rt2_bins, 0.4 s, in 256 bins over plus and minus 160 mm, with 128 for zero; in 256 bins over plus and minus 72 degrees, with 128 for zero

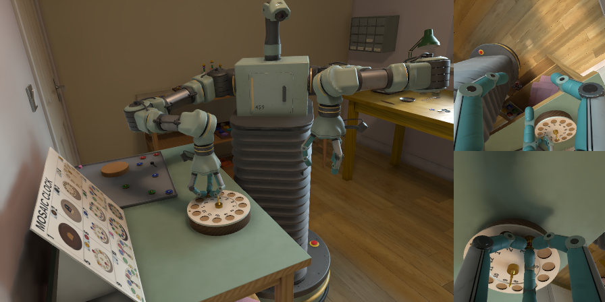R 455 -169 841, 0 0 -100, -60 80 1, 12, tips 0 -14 132, 12 7 132, -12 7 132. L 410 189 947, 0 0 -100, 90 44 0, 80, tips 0 48 147, 42 -24 147, -41 -24 146. Base. Camera 1308 113 1368, -89 -22 -39, -21 97 -6

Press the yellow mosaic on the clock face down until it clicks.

0 128 128 123 128 128 128 229 128 127 128 129 129 128 128 128 128 128 128 128 128 128 128 112 128 128 128 128 128 128 128 128 128 128 128 128
